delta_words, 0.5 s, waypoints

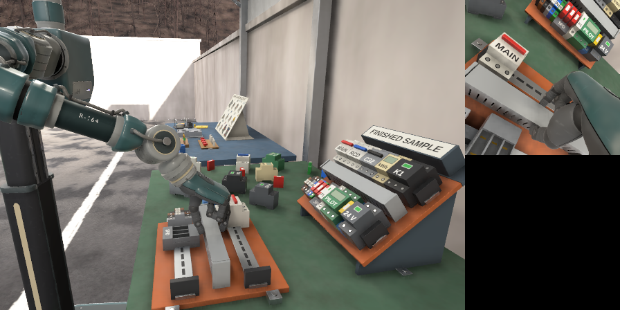R -45 321 566, 0 100 -1, 98 0 21, 19, tips 14 24 124, 14 70 126, 6 45 62, -10 43 56, -22 42 51. Base. Camera 390, 0 27 96, 100 0 0

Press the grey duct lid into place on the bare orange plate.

R left 1 up 16 near 4 open 3t500498500i500502500m500500504r500498502l500499502 B500500500
